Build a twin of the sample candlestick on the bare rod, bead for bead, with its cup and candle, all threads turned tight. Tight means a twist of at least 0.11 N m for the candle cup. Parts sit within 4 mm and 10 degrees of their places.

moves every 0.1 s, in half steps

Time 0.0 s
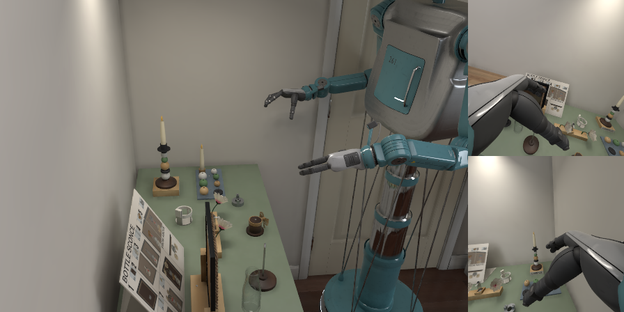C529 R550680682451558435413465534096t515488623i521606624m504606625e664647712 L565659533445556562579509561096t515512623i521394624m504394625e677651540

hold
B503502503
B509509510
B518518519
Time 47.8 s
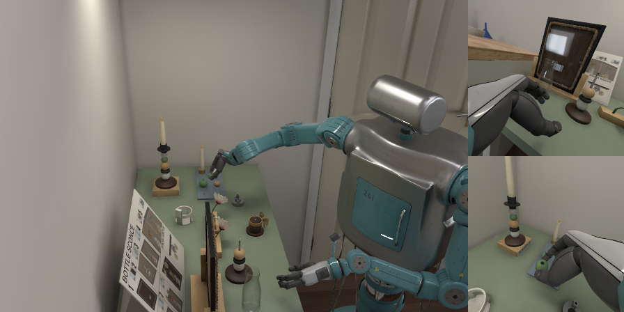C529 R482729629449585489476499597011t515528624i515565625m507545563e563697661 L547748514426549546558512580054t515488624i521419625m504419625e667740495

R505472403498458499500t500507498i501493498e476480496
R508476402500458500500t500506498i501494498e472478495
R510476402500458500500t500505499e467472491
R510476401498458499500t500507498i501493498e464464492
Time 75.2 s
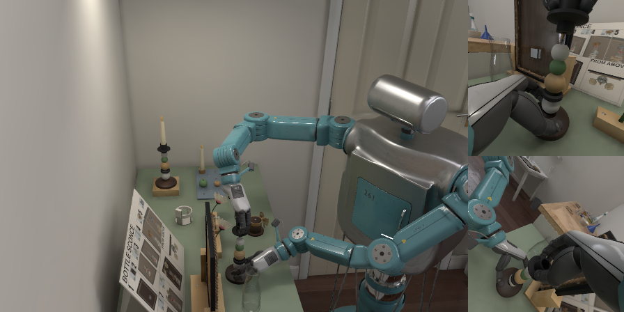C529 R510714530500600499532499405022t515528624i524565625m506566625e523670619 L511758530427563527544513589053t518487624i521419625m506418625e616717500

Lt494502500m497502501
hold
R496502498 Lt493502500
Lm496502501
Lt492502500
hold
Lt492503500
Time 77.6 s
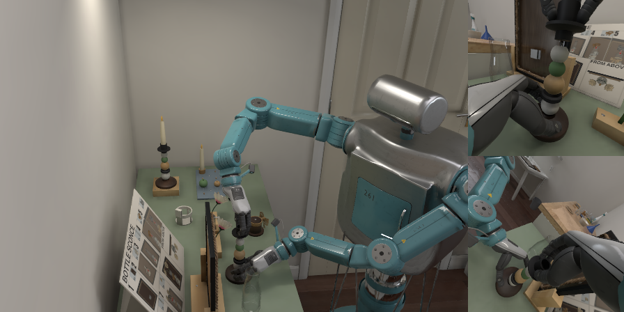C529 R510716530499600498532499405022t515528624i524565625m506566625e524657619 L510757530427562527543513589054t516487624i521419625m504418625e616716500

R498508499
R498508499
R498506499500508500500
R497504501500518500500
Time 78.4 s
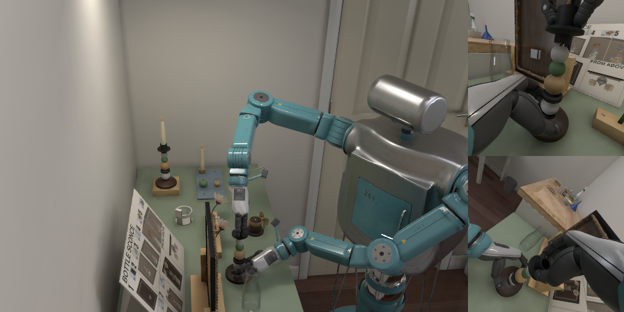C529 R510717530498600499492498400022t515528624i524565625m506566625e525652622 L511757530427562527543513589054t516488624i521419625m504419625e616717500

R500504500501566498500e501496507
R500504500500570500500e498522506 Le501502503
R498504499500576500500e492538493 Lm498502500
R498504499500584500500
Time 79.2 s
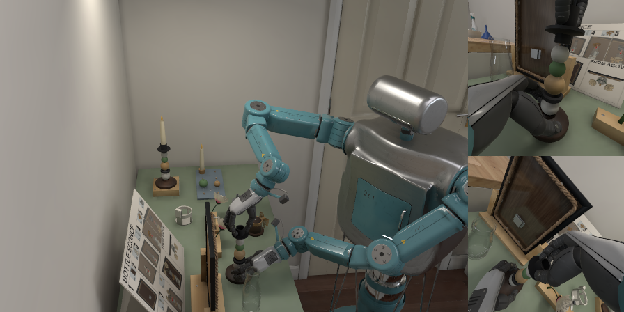C529 R510718530498600500402498480022t515528624i523565625m506566625e522655608 L511757530427562527543512589054t516488624i521419625m504419625e615717500

R498504499502606501500e501490392
R498504499503606499500
R498504499501604498500e515488407 Lt488503498
R498504499500592500500e522470416
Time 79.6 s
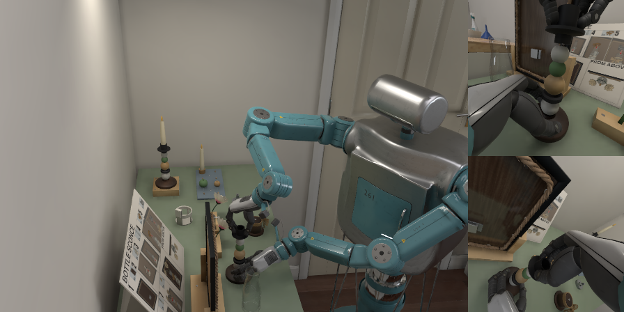C529 R510718530500600502411499546022t515528624i523564625m506565625e523653587 L511757530427562527543512589054t515488624i521419625m504419625e615716500

R499502497502554501500
Lt488503499
hold
hold
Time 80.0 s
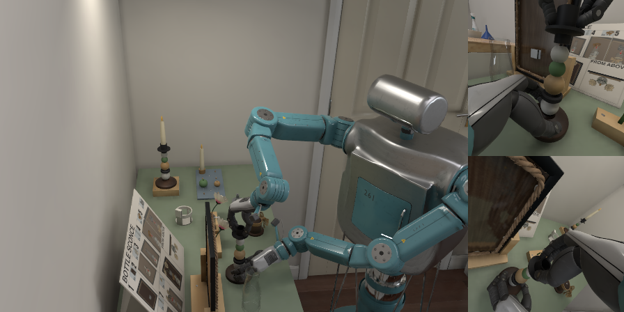C529 R510718530499600503425498566022t515528624i523565625m506566625e525651581 L511757530427562527543512589054t515488624i521419625m504419625e615716500

R498502499496498498500t501506499i500497499m500497499 Lt488502499
R499502502494492498500t500501500i500499500m500499500
R499502502496472498500t500499500i500501500m500501500
R500502500498448499500t500498500i500501500m500501500e494486541
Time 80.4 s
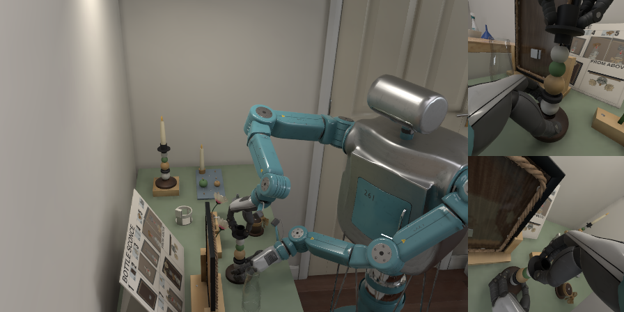C529 R510718530500600500416500554025t515527624i524566626m506567625e524650584 L511757530427562527543512589054t515488624i521419625m504419625e615716500

R497502501500420500500i500502500m500502500
R497502501500400500500t500497500i500502500m500503500 Lt488502499
R497502501500392500500t500496500i500505500m500504500e494498599 Lt488502500
R497500501500390500500m500504500
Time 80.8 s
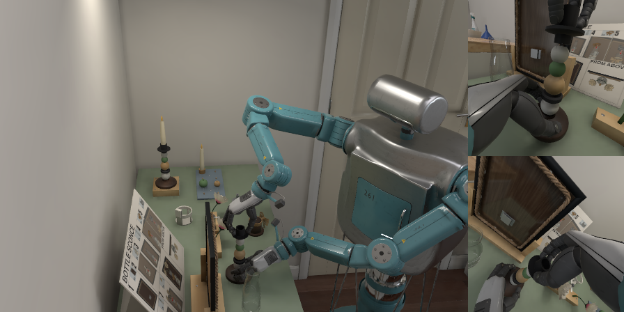C529 R510718530500600500401500483032t515523624i524570626m506570625e523649601 L511757530427562527543512589054t515488624i521419625m504418625e615716500

R496500498500390500500e507510604
R496500500499392497500
R496500500499402497500t500499500i500501500
R494500500498414499500e510506545 Le503504503
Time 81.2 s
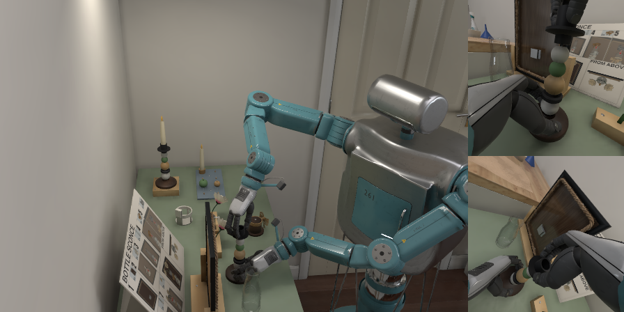C529 R511717530500600501441501420035t515522624i524572626m506572625e525652619 L511757530427562528544512589054t515487625i521419625m504418625e616716500

R494502498500420500500 Lt488503498
R496500498500426500500
R496502498498428499500
R497502501500426500500e493546497
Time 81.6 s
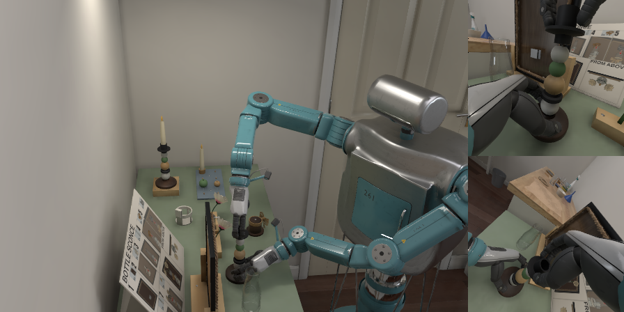C529 R510717530500600500492500400035t515522624i524572626m506572625e525653622 L511757530427562527543512589054t515488624i521419625m504419625e615716500

R498502499500420500500e488562482 Lm499502500
R499504502500414500500e487562469 Lt489503499
R497504501500404500500
R496504500500396500500
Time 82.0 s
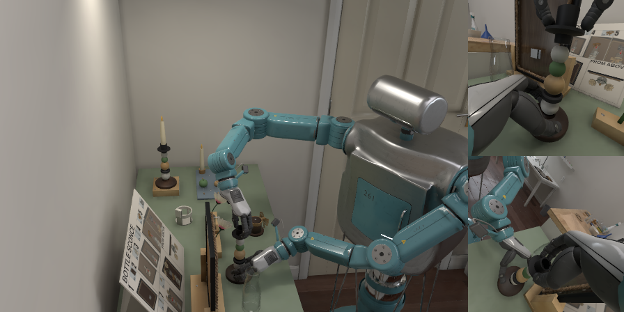C529 R510718530500600500555500417035t515522624i524572626m506572625e522665615 L511757530427562527543512589054t515488624i521419625m504418625e615717500

R496502498498418499500
R498502499500460500500
Lt489503499
hold
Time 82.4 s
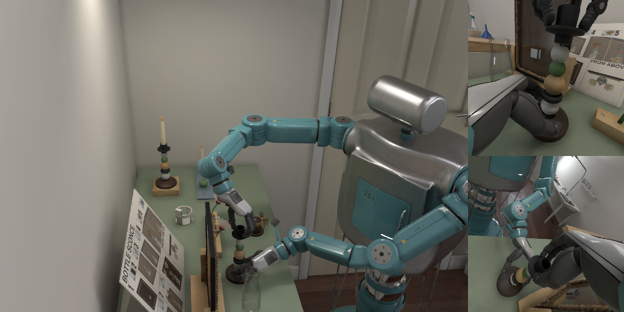C529 R510718530500600500576500435035t515522624i524572626m506572625e521667606 L511757530427562527543512589054t515488624i521419625m504418625e615717500

R498502499i500499500
R498502499500502500500t500505500i500494500m500495500 Lt490503499
R498502499500504500500 Lm498503501
R498502499500508500500i500494500
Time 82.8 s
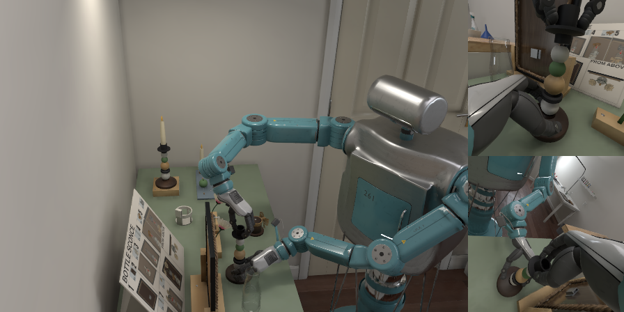C529 R510718530500600500574500433027t515526624i524567626m506568625e521667606 L511757530427562527543512589054t515488624i521419625m504419625e615717500

R498502499500514500500t500503500i500495500m500495500
R498502499500532500500t500503500
R498502499500556500500t500499500i500498499m500499500
R498500499500576500500t501503499i499497499e511484563
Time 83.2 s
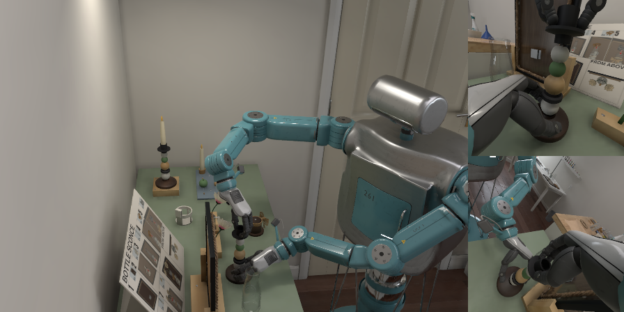C529 R510718530500600500550500413024t515526624i524564625m506566625e522667613 L511757530427562527543512589054t515488624i521419625m504419626e615717500

R498500499500586500500t501508498i499496499m500498499
R498500499498588499500t502510498i499495499m500496499 Lt491503500
R496500498498586499500t501509498m500496498
R496500498499584497500t501509498i499493498m500496498
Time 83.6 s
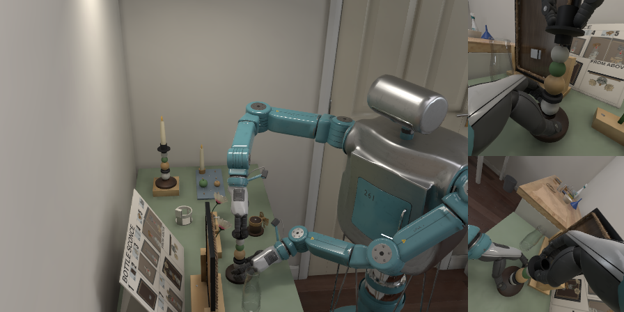C529 R510718530499600500488500401022t515528624i524564626m506565625e524663623 L511757530427562527543512589054t515488625i521419625m504419626e615716500

R496500498501584498500t501510498
R496500498500588500500m500496499 Lt491503499m499502499
R496500498500592500500
R498502499498600499500
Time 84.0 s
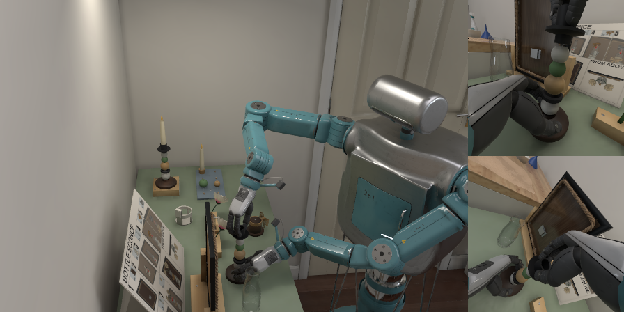C529 R510718530500600501430501429021t515528624i524564625m506565625e524661622 L511757530427562528544512589054t516488625i521419625m504418625e616716500

R498502499498606499500e485490431 Lt491503499m498502500
R498502499500608500500
R498502499502608501500
R498502499502606501500e497500397
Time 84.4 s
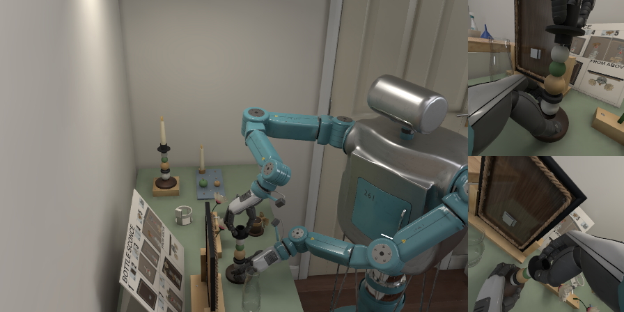C529 R510718530500600499400500500021t514528624i524564625m506565625e521660604 L511757530427562528544512589054t516488624i521419625m504419625e616716500

R498502499502606501500e504490400 Lt492503499
R498504499501608498500e513466404
R498502499501592498500e518458419
R498500499502550501500 Lt492503500
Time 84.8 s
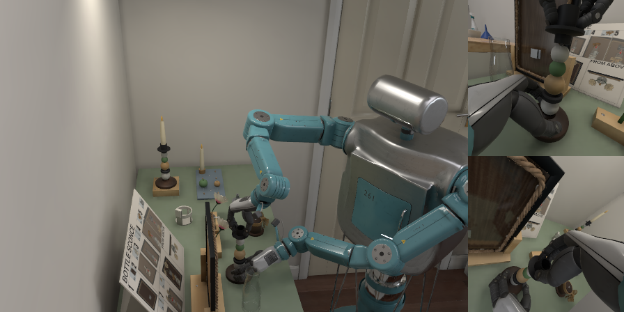C529 R510718530500600500423500564021t514528624i524564625m506565625e523655585 L511758530427562527544512589054t516488624i521419625m504419625e615717500

hold
Lm498502501
R498502499
Rt502506499i499496499m500497499
R498502499500498500500t500501500i500499500m500499500e502490501
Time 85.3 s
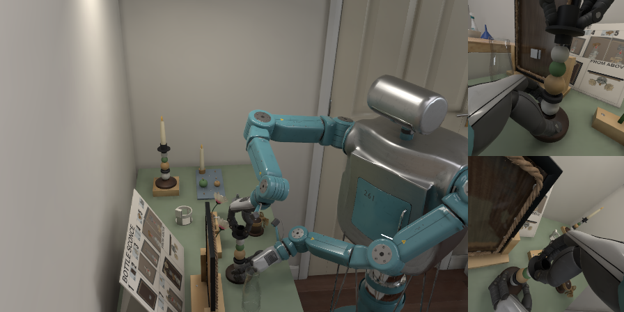C529 R510718530500600500424500565022t515528624i524564626m506565625e524654583 L511757530427562527544512589054t516488625i521419625m504419625e616717500

R498502499500488500500t500499500i500501500m500501500e503478503
R500502500498466499500t500499500i500502500m500502500
R500502500499438497500t500498500i500502500m500502500e494482545
R497502501501410498500t500497500i500502500m500503500
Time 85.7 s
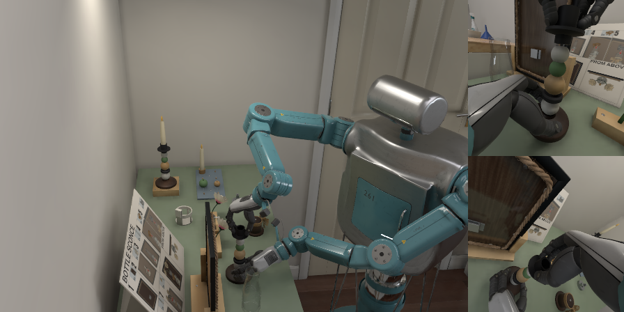C529 R510718530500600500407500536026t514526624i524567626m506568625e524650588 L511757530427562527544512589054t516488625i521419625m504419625e615717500

R498500499500392500500t500494500i500506500m500506500
R497500501500384500500t500496500m500505500
R497500501500384500500t501497500m500503500
R496502500498386499500i499501500e510514601 Lm497501500
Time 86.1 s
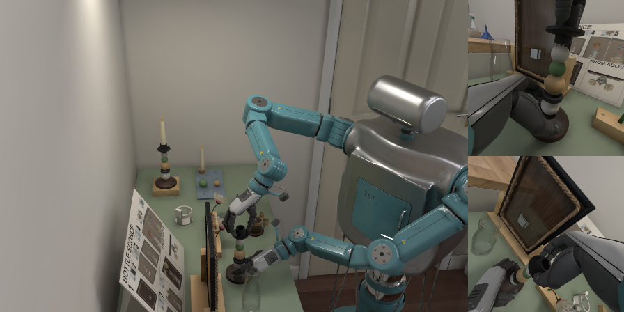C529 R511718530500600501411500454036t515522624i524572626m506573625e523652609 L511757530427562527544512589054t516488625i521419625m504419625e616717500

R494500500498394499500 Lt492502499
R494500500498408499500
R496502498501420498500
R496502498501424498500
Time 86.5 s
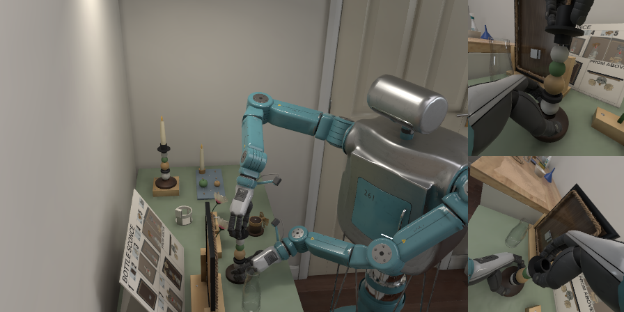C529 R510718530500600501460501408036t515521624i524572626m506573625e525654622 L511757530427562527544512589054t516488624i521419625m504419625e616716500

R496500498498426499500
R498500499497426501500
R498502499500424500500e491544485
R498504499500416500500e487564473
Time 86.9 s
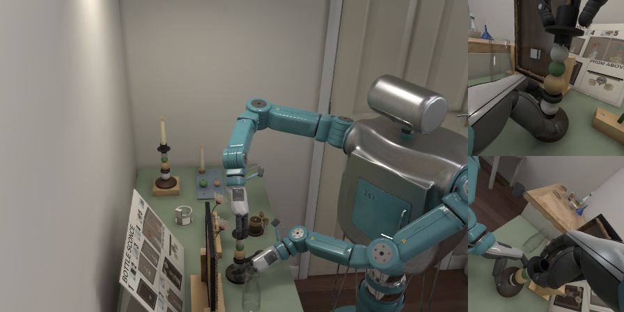C529 R510717530500600500507500400036t515521624i523572626m506573625e524659622 L511757530427562527544513589054t516488624i521419625m504418625e615716500

R497506503500406500500 Lm498502501
R497504501500424500500
R498502499498464499500 Lt493502500
R498502499500490500500
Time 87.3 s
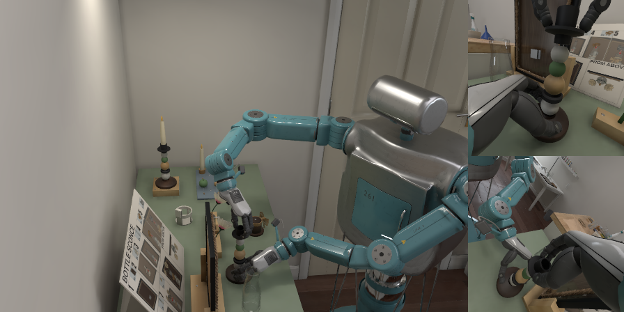C529 R510718530500600499554499416036t515521624i523572626m506573625e522666614 L511757530427562527544513589054t516488624i521419625m504419625e615717500

hold
Rt500501500i500498500m500499500
R497502501500502500500t500505500i500494500m500495500
R497502501500504500500i500494500
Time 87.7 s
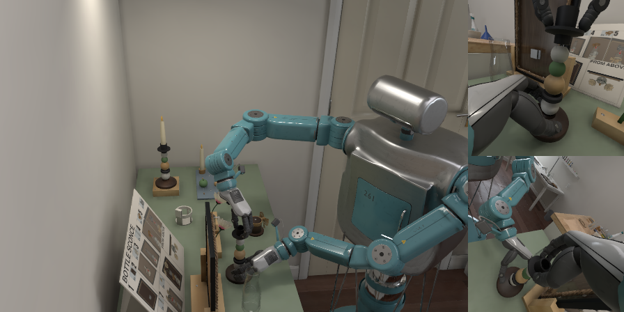C529 R510718530500600499554499416030t515524624i524569626m506570625e522666613 L511757530427562527544513589054t516488624i521419625m504419626e615717500

R497502501500510500500t500504500i500493500m500495500 Lm498501500
R498502499500514500500t500504500m500495500
R498500499500532500500t500504500i500498499m500495500
R498500499500556500500t500499500i500497499m500499500
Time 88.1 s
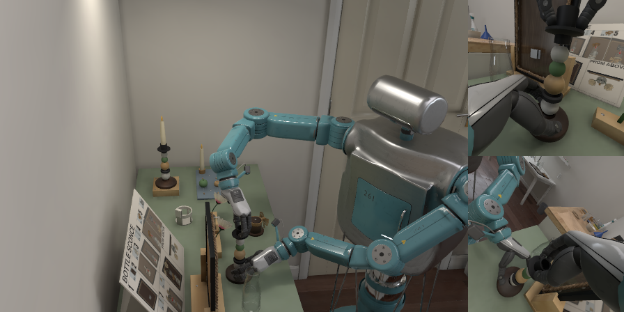C529 R510718530500600500542500409023t515527624i524565626m506566626e522666617 L511757530427562527544512589054t516488624i521419625m504418625e615717500

R498502499500572500500t501504499i500496499m500499499
R496500498500578500500t501508498i499494499m500497498
R496500498501578498500t501510498i499493499m500495498
R496500498501580498500i499494498
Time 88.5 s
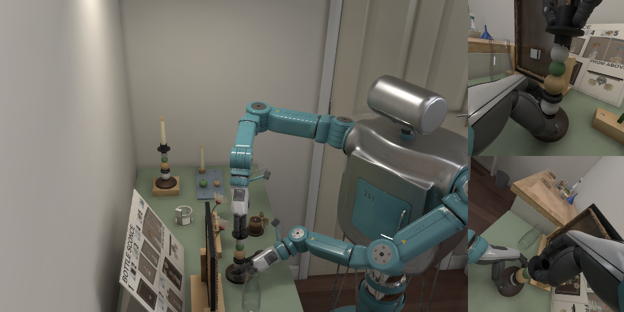C529 R510718530500600501481501402022t515527624i524563626m507565625e525663624 L511757530427562527544512589054t516488624i521419625m504418625e615717500

R496500498500582500500t501510498i499493498
R496502500500586500500
R497502501498594499500 Lm499502500
R498502499500604500500
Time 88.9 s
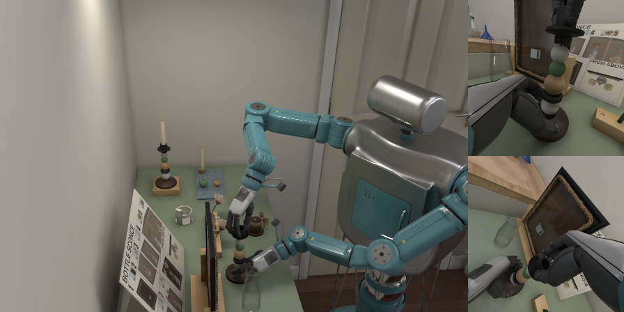C529 R510718530501600500424501434021t515528624i524564626m507565625e524662621 L511757530427562527544512589054t516488624i521419625m504419625e615717500

R498502499500610500500e484492418
R498502499500612500500
R498502499500612500500
R501502498502612501500e500498394 Lm498502501
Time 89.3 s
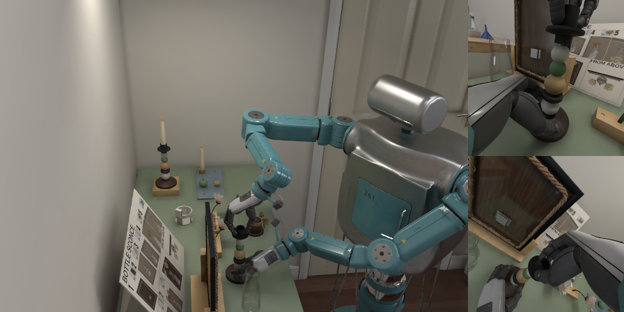C529 R510718530500600499401501511021t515528624i524563626m507565625e521661602 L511758530427563527544512589054t516488625i521419625m505419625e616716500

R501504498502610501500e510472396
R498504499502604501500e518452408
R498502499501566498500t503508498
R498502499501524498500
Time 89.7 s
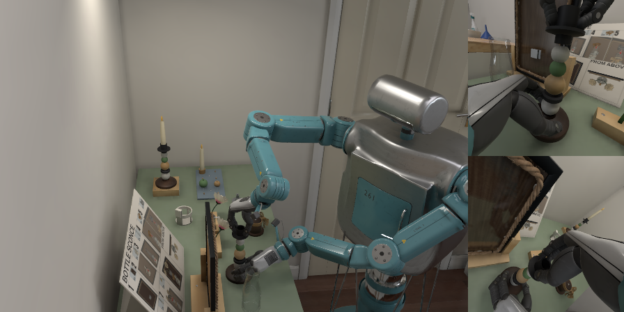C529 R510718530500600500424500565021t515528624i524564626m507565625e524655584 L511758530427562527544512589054t516488625i521419625m505419625e616716500

hold
R498502499500500500500 Lm497501500
L502522496
Rt501507498i499494499m500497499
R499502497500498500500t500502500i500498500m500499500e502488501
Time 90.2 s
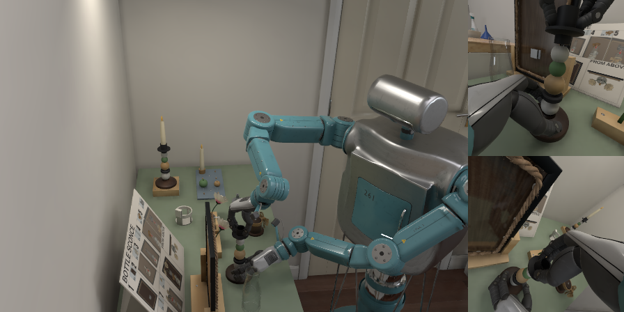C529 R510718530500600500424500566021t516528624i524564626m507565625e524655584 L511757530427562527544512589054t516488625i521419625m504419625e616716500

R499502497500492500500t500499500i500501500m500501500e503482499
R498502499501472498500t500499500m500501500e500478515
R498502499501448498500t500498500i500502500m500502500
R498502499498418499500t500497500i500502500m500502500 Lm497501501
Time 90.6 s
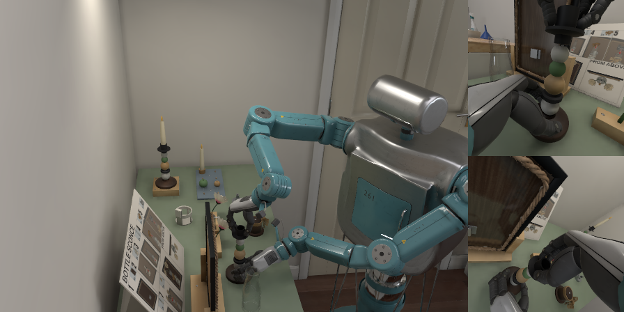C529 R510718530500600500412500548025t516526624i525566626m507567626e524651587 L511757530427562527544512589054t516488625i521419625m504419625e616716500

R498502499498396499500t500494500i500507500m500506500 Lt492501499
R497500501500386500500t500496500i499507499
R497500501500384500500i499506499m500503500e503504609 Lm498501501
R496500500500386500500i499502499
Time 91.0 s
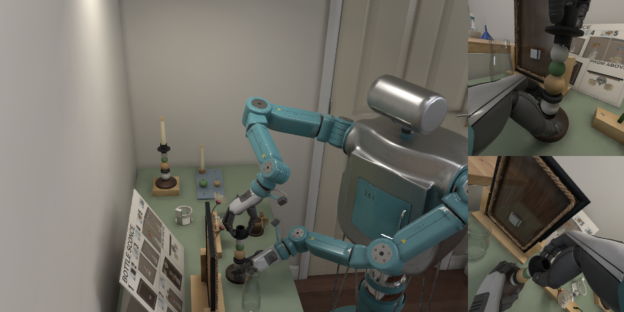C529 R511718530500600500405500469036t516522624i524573625m507573626e523652608 L511757530427562527544513589054t516488624i521419625m504419625e615716500

R496500500501390498500
R494502500499402497500i500499500
R494502500498414499500e509504536
R496502498500422500500
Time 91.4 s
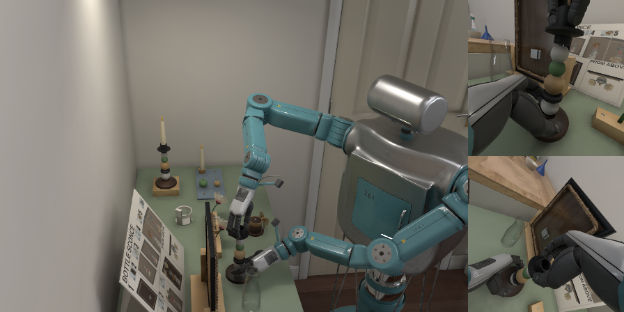C529 R510718530500600500451500413036t516522624i524573625m507572626e525654622 L511757530427562527543513589054t516488624i521419625m504419625e615716500

R496500498498426499500
R496502498498426499500
R498502499500426500500e492538488
R498502499502418501500e487560473
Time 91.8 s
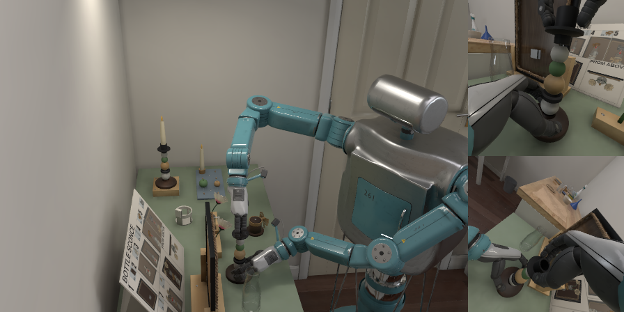C529 R510717530500600500503500400036t516521624i524572625m507572626e524658622 L511757530427562527543513589054t516488624i521419625m504419625e615716500

R497504501500406500500e485562453
R497506503498418499500 Lt492500500
R498504499498456499500
hold
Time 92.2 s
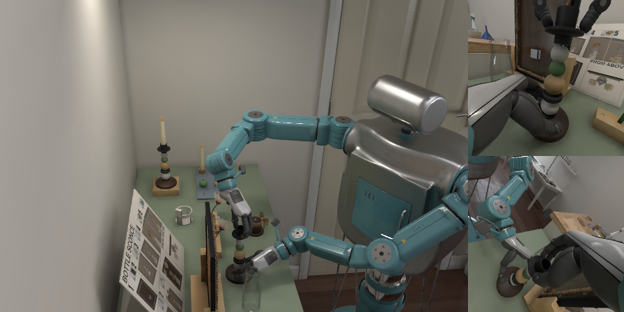C529 R510718530500600499553499415036t516521624i524572625m507572626e522667614 L511757530427562527543513589054t516488624i521419625m504419625e615716500

hold
hold
hold
Rt499502500i500499500m500497500
R497502501500504500500t499505500i500493500m500494500
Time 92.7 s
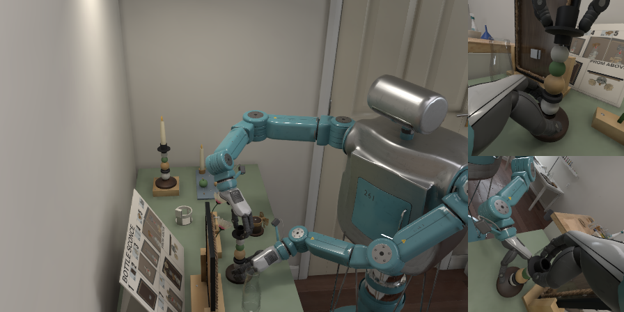C529 R510718530500600499554500416034t515522624i524572625m507571626e522667614 L511757530427562527544513589054t516488625i521419625m504418625e616716500

R497500501500510500500i500496500
R498500499500520500500t500504500i500496500m500494500
R496502498500542500500t500504500i500496500 Lt492501499
R498502499501564498500t500501500m500499500
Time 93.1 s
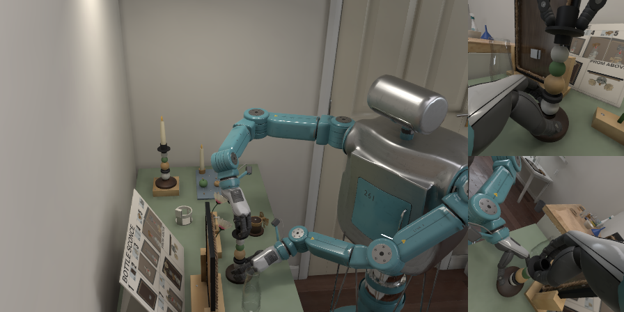C529 R510718530500600500532500405024t514527625i524566625m507565626e523666618 L511757530427562527544513589054t516488624i521419625m504419625e616716500

R498500499501576498500t501503499i500500499m500498499
R496500498500580500500t502507498i499499499m500496498
R496500498500582500500t502510497i499498499m499494497e507478520
R498500499500582500500t501509498i499497500
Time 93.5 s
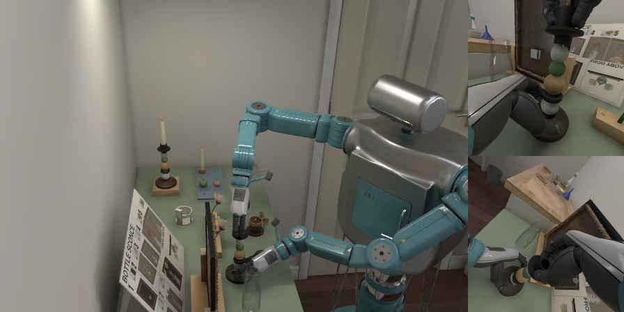C529 R510718530500600501474501403022t515528624i523566625m506565625e525663624 L511757530427562527543513589054t516488624i521419625m504419625e615716500

R496500498500584500500i500496499
R496500498498590499500
R497500497498600499500
R499502497500606500500t500509498
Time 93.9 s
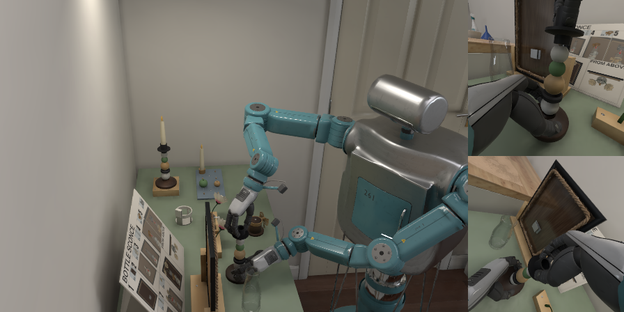C529 R510718530501600500418500442022t515528624i524565625m506565625e523662619 L511757530427562527543513589054t516488624i521419625m504419625e616716500

R499502497500610500500
R498502499500612500500e490498399
R498502499500614500500
R499502497503612499500e505480394
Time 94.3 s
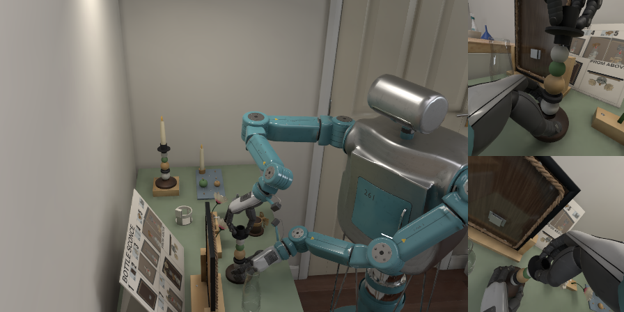C529 R510718530500600499402501521022t514529624i524565625m506565625e521662599 L511757530427562527543513589054t516488624i521419625m504419625e616716501

R499504497503612499500e515452394
R496502498502588501500e518452419 Lt493500500
R498500499502544501500
R498500499501512498500 Lm498501500
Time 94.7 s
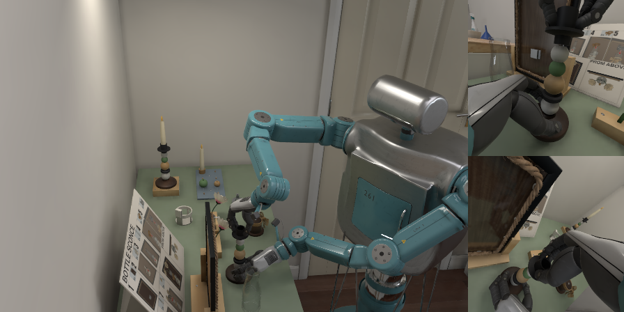C529 R510718530499600500424500566022t514529624i524566625m506565625e524655583 L511757530427562527544513589054t516487624i521419625m504418625e615717500

hold
R498502499
Rt501504499i500498500m500497499
R498502499500498500500t500499500i500499500m500499500e502490501
R498500499500482500500i500501500m500501500e503474510
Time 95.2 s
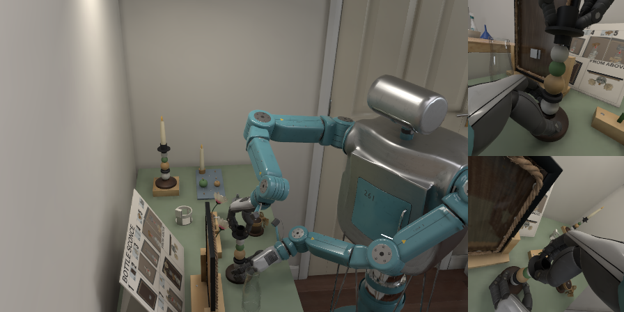C529 R510718530500600500424500565023t514528624i524566625m506566625e524654583 L511757530427562527544512589054t516487624i521419625m504418625e616716500

R498502499500460500500t500499500i500502500m500502500
R498502499501432498500t500498500i500503500m500502500 Lm498502501
R497502501501406498500t500497500i500503500m500503500 Lt492501500
R497502501500390500500t500496500i500503500m500504500
